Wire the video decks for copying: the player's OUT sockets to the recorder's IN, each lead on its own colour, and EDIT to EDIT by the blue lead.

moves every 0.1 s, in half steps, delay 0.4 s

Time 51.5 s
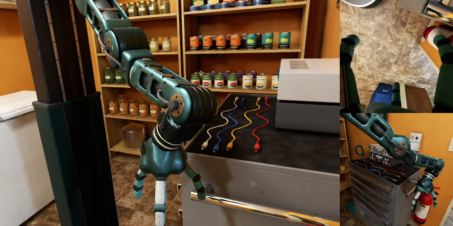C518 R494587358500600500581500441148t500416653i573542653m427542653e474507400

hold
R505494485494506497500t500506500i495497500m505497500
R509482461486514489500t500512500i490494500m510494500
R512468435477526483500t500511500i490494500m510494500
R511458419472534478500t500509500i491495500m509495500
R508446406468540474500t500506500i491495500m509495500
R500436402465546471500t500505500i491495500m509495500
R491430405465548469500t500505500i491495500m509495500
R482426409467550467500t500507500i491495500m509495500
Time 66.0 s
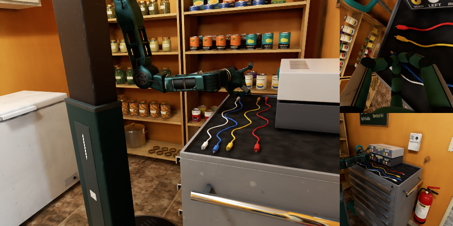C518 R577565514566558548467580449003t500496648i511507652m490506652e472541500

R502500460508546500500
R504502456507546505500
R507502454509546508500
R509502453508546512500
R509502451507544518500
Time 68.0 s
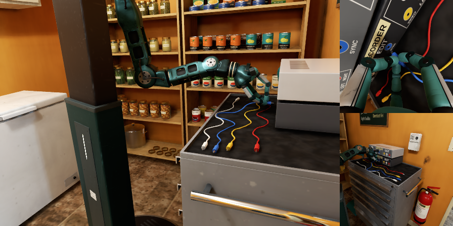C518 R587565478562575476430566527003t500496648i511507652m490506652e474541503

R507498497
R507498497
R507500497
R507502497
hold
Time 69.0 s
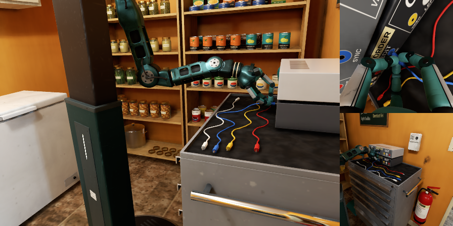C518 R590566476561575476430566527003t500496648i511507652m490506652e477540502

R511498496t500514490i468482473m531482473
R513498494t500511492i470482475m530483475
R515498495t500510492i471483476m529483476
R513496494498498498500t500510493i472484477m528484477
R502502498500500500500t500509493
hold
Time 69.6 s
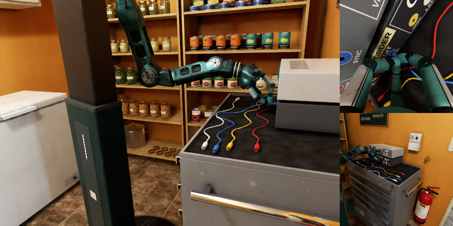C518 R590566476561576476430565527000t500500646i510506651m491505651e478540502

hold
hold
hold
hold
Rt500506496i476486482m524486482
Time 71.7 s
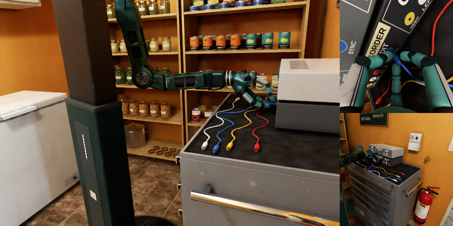C518 R588567476574559469445581523019t500482653i515509653m485509653e471541503

hold
hold
R500498500500500498500t500505500i496498500m504498500
R500496502t500504498i495497498m505497498
Rt500503500i498499500m502499500
Rt500502500i498499500m502499500
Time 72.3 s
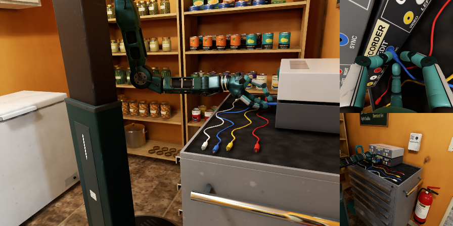C518 R587568477579551466453586520018t500482653i515509653m485509653e468541504

Rt500503499i496498498m504498498
Rt500508497i490495495m509495495
Rt500510495i488493493m512493493
Rt500506497i491495495m509495495
Ri491495495
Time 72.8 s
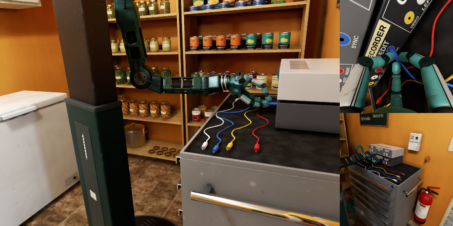C518 R587567477580550466454587520010t500487653i512507653m488507653e468541504

Rt500503498m509495495
Rt500503499i490494495
hold
R502498498t500503499i490494494m510494494
R505498497
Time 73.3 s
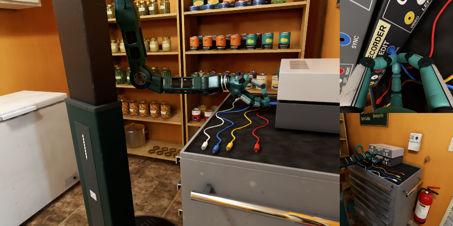C518 R587567477580550466454587520002t500494649i510506652m491505651e468541504

R507498495t500503498i489494493
R511500494i489494494m511494494
R513500494
R516500493
R520500492
R520500492
R518500493
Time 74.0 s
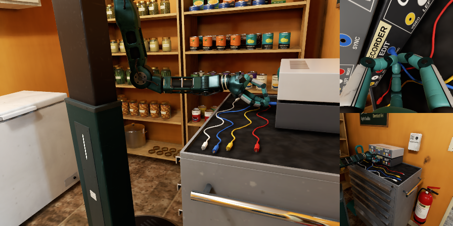C518 R587567477580550466454587520001t500495648i509505651m491505651e469541504

hold
hold
R509500498t500500501i491495495m509495495
R502498500t500494503i496498498m503498498
R498496502t500489504i503502500m497502500
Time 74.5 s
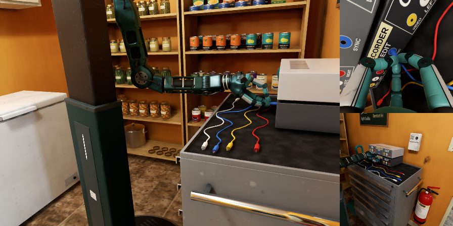C518 R588566477580550466454587520000t500496647i509505651m491505651e470541504

R493492503t500487504i505503501m495503501
R488480512500496498500t500490503i505503501m495503501
R481470525501490496500i504503501m496503501
R487464548502480500500t500492501i507504501m493504501
R500466567501468504500t500491500i508505500m492505500
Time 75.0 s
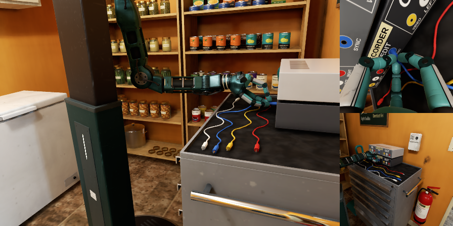C518 R588566477579550466454586520008t500489650i511506652m489506651e469541504

R516476578501462506500
R524490578499460506500
R530496581497458506500
R536506588497454504500
R543514594498450502500e551496499
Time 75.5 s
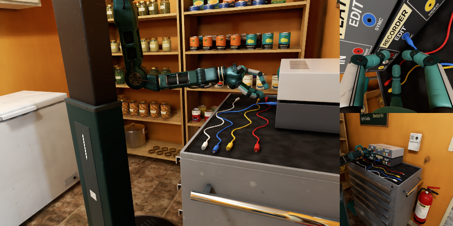C518 R586559488584551480450586512031t500476653i520512653m480512652e463542504

R546526582500456500500e559482499
R546528568502464498500
R533536541502478502500
R521530518501488504500
R509518506501496504500
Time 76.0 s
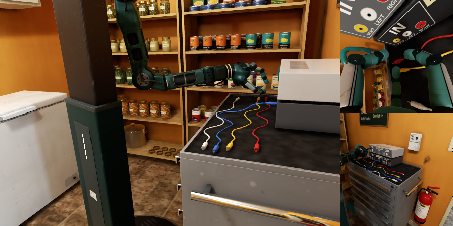C518 R595560511583555512446584490036t500474652i523513652m477513652e470543504

hold
hold
hold
R507514503
R515526505
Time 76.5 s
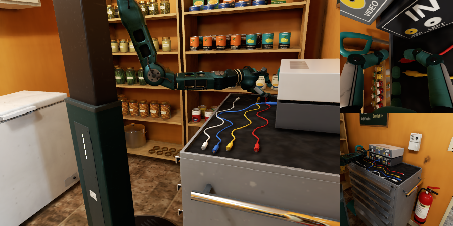C518 R602567520579556525447583483036t500474652i523513652m477513652e482539504

R515526505
R509520504
R504514503
R500508502500498500500
R493502503500492502500
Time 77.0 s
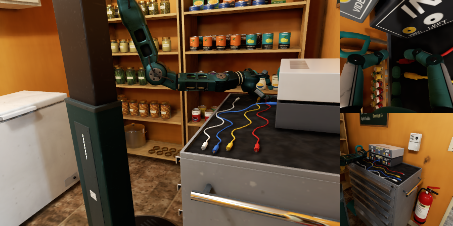C518 R604570521579556525446583483036t500474652i523513652m477513652e484538504

R486502501497486506500
R481502503496482509500
R481502503495478513500m500500501
R481502503493474513500
R481502503493472513500t500502500i498499500m501499500
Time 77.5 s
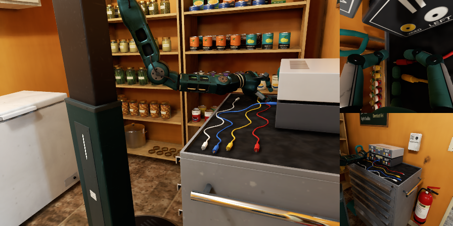C518 R604572521578557528447582481036t500474652i523513652m477513652e486538504

R480502500491472515500t500508500i494496500m505497500
R482502499491470515500t500512500i490495500m510494500
R484502497489468514500t500512500i491495500
R487502495490470512500t500502499i498499499m502499499
R493506497492480509500t500501498i496498497m504498497
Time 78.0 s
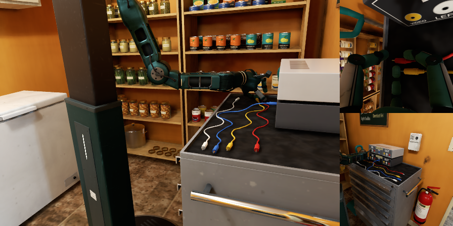C518 R598573522564566540444575465032t500475652i521512652m479512652e487537501

R498510498t500504496i491495494m508495494
R500510498t500508495i489493493m511494493
R500512500t500507497
R500512500t500503499
R500514500
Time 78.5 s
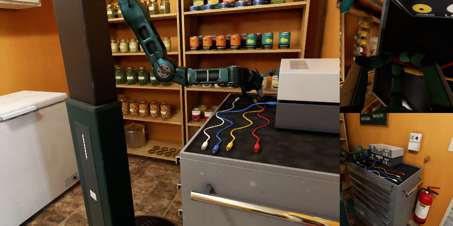C518 R594574522546575547447566446014t500485651i513508651m487507651e494535498

hold
Ri491495495
R500506502
R500500502
hold
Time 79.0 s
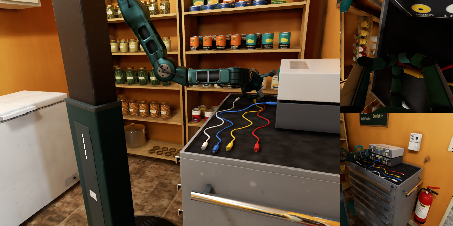C518 R594574522546575547447566446006t500492648i512507649m489507649e495534498

R500498500
hold
hold
hold
hold
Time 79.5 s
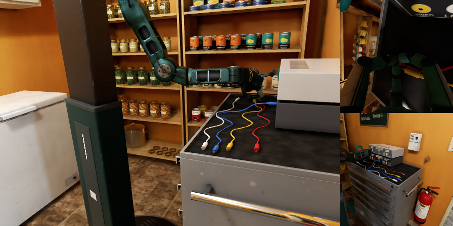C518 R594574522546576547447565446007t500492648i512507649m488507649e494534498

hold
hold
hold
hold
hold
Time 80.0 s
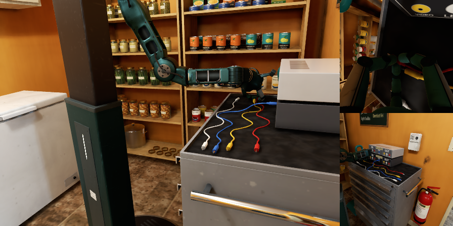C518 R594574522546576547447566446006t500492648i512507649m489507649e494534498

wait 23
Rt500497501i494496497m506497497
Rt500492504i500500501m499500501
Rt500488505i505503503m494503503
Ri506504503m493504503
Ri506504502m493504502
Ri506504502m494504502
R500502502t500499500i506503502m494503502
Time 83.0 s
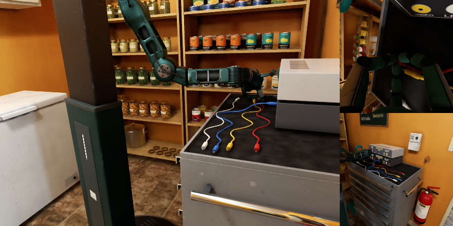C518 R594574522546575547447566446009t500489649i512507650m488507650e494534498

R500500502i506503502m494503502
R500498500m495503502
R500494500t500498500i507504502m494504502
R494480501t500497500m494503502
R486464499t500498500i503502501m497502501
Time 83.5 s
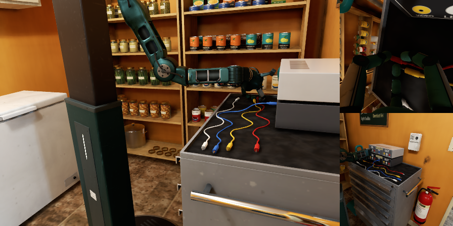C518 R594573522546575547447566446023t500480653i517510652m483510652e494534498

R473460491i498499499m501499499
R465466481m503498499
R477490479i497498499m503498499
R501512484
R512518492
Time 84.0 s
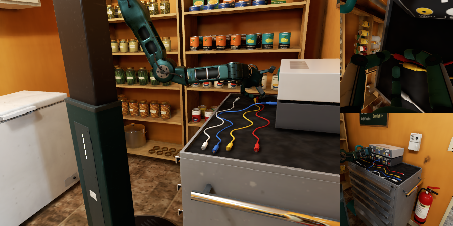C518 R593569522546576547447565446035t500477653i524514654m476514654e492535498

hold
hold
hold
R498498500
hold
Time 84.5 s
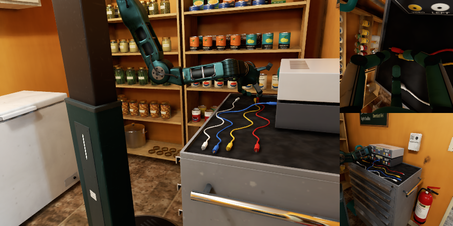C518 R590567518546575547447566446030t500477653i520512653m480512653e490536497

R504504503500498500500
R512512510500494500500
R519518516500492500500
R521520518500490500500
R517518515500492500500
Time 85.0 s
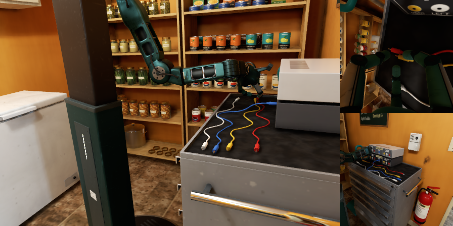C518 R590567518546575547447566446030t500477653i520512653m480512653e490536497

R512516512
R505516507t500505500i495497500m505497500
R502512502t500511500i490494500m510494500
R500512500t500502499i497499499m503498499
R500514500t500503498i495497497m505497497
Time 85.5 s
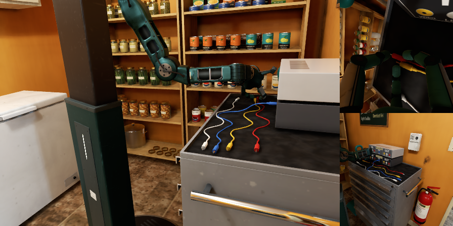C518 R594571521543575550451566443030t500477653i520512653m480512653e496533496

R502516500t500505496i492495494m509495494
R500516500t500509495i489493493m511493493
R500516500
Rt500505498i490494495m510494495
Rt500502500m509495496
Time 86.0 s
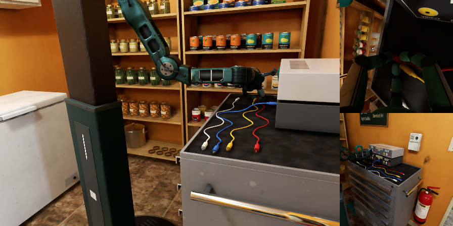C518 R595573522543575550451566443017t500483652i514508651m486508652e498533497

hold
R498510502
R498502502
R498498502
hold
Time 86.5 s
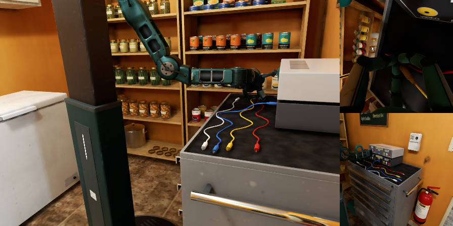C518 R595574522543575550451566443005t500492647i511506649m489506649e498532496

R498498500
hold
Rm509495495
hold
hold
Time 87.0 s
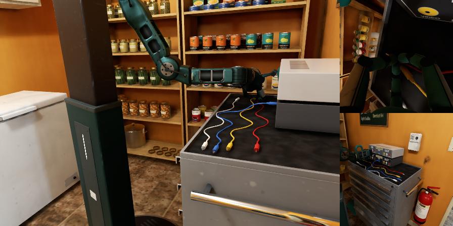C518 R595574522543575550451566443005t500492647i511506650m489506650e497533497

hold
hold
hold
hold
hold
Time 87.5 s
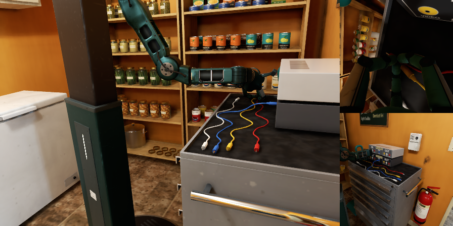C518 R595574522543575550451566443004t500492647i510506649m490506649e497533497

hold
hold
hold
hold
hold
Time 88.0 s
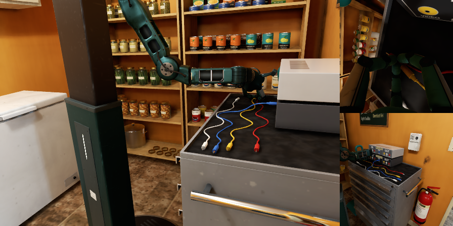C518 R595574522543575550451566443004t500492647i510506649m490506649e497533497

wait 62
R503500505
R506498511
R509498516
R511500516
R508500512
Ri492495495
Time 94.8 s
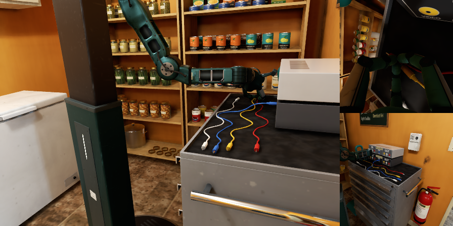C518 R595574523543575550451566443004t500492647i510506649m490506649e497533497

Rt500497502i496498498m504498498
R500498498t500490504i503502501m497502501
R500496500t500486505i508505503m491505503
R500494500i509505503m490506503
R500494500
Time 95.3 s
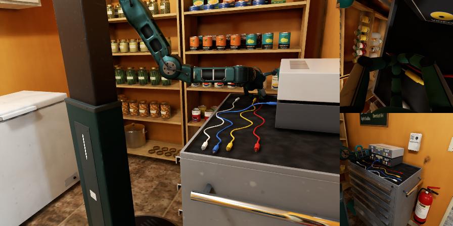C518 R597574525543575550451566443004t500492648i510506649m490506649e499532498

R500492500m497502501
R498488500t500499500
R498486500
R500490500
hold
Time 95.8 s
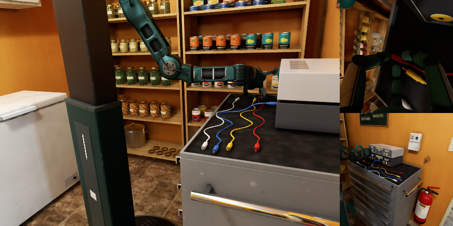C518 R597572525543575550451566443027t500478653i519511652m481511652e499532498

hold
hold
R500506500500502500500t500499500
R500512498500506500500
R502516502
R505516505t500503500i498499500m503498500
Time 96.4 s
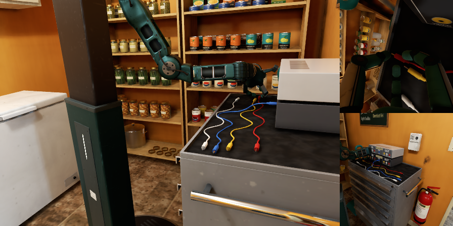C518 R597570525543575550451566443028t500478653i519511652m480511653e499532498

R505512505500498500500t500509500i493496500m508496500
R502512502t500506500i497498500m503498500
R500514502500496500500t500505498i494497498m505497498
R500514500500494500500t500508496i490494495m510494495
R500514500500492502500t500511494i486492492m514492492
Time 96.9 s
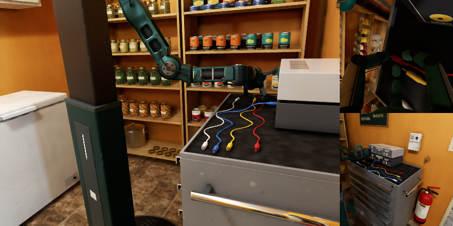C518 R598573526544575549449566444025t500478653i518510652m482510652e499532498

R500514500500492502500t500509496i487493494
R500514500500492502500i488493494m512493494
R500514500498494502500t500501500
R500514502498496502500
hold
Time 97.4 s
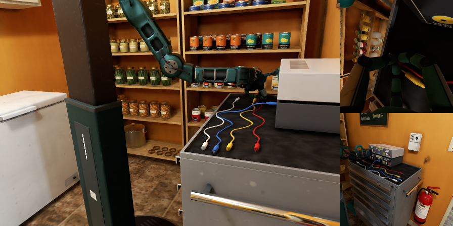C518 R598574526542575551453566442006t500492648i511507650m489506650e501531497

R500508502
R500500502
hold
hold
hold
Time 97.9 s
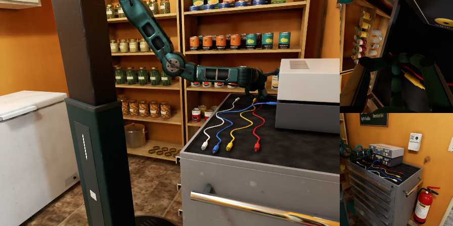C518 R598574526540575552455566440004t500494647i511506650m489506650e503529497

R498484500501502494500
R498470498500506488500
R497466493501514482500i488493493
R492472490506524481500
R490480490507524483500
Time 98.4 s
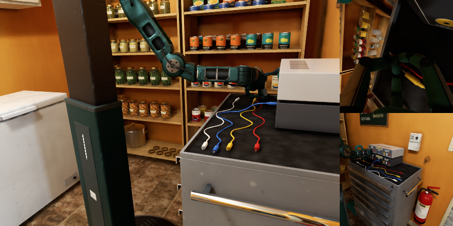C518 R598574526540575552455566440004t500494647i512507651m489506651e503530497

R493490495504514491500
hold
hold
hold
hold
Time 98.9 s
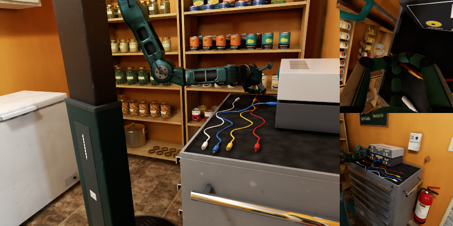C518 R597566524558567547456574449004t500494647i512507651m489506651e491536499

hold
hold
hold
R500500500
hold
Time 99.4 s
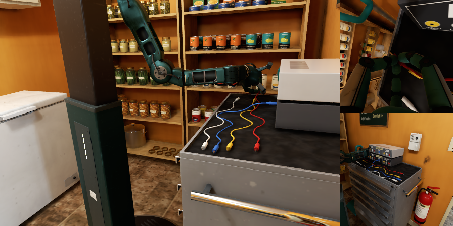C518 R597566524559567546456574449004t500494647i512507651m489506651e490536499

hold
hold
hold
hold
hold
hold
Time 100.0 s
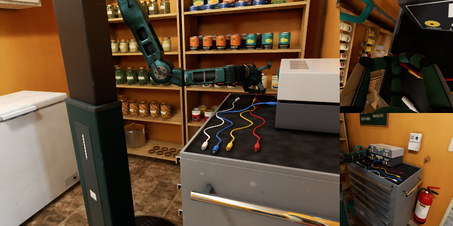C518 R597566524559567546456574449004t500494647i512507651m489506651e490536499

hold
R497496495503508496500
R493494493505518493500
R490494488510528492500
R487494481512536492500
R486498475514542492500
R485500473513544494500
R484500468513544498500
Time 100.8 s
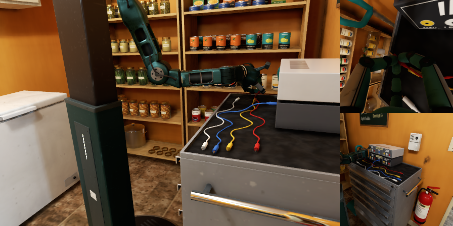C518 R596565522566562541453578458004t500494647i512507651m489506651e484538501

R484500466514544503500
R486500465513546505500
R487500463513546507500
R489502461515544509500
R491502462514542513500
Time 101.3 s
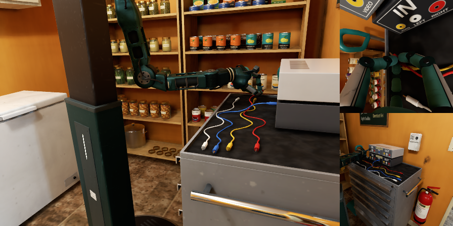C518 R593565515579557522446582484004t500494647i512507651m489506651e473541503

R497500461515542515500
R503500462515542517500
R509500465515538519500
R514500468513534519500
R519500475509526516500
